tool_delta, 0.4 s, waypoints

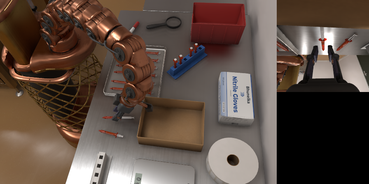R -174 893 491, -49 87 4, -7 0 -100, 29. Camera 932, -8 83 55, 100 9 0

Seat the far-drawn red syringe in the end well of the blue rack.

R509500515499500500500
